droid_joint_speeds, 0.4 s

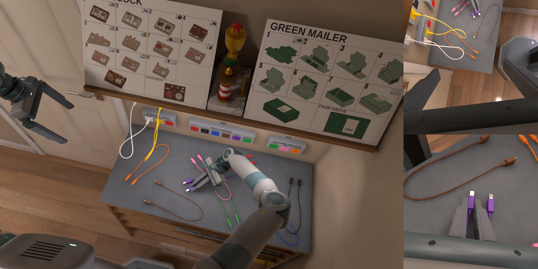R joints 69 36 -102 70 131 -69 -110, 556 -162 17, -42 57 -70, 81 59 0, 12. L joints 129 64 -102 114 124 -80 -22, 504 271 489, 12 -41 -90, -96 -29 0, 128. Torso joints 765. Base. Camera 81 -250 1285, 52 8 -85, 21 -98 4

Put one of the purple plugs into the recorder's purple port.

[0.24, 0.15, 0.01, 0.22, 0.11, -0.11, 0.21, 1.00, 0.00, 0.00, 0.00, 0.00, 0.00, 0.00, 0.00, 0.00, -0.001, 0.000, 0.000, 0.000]
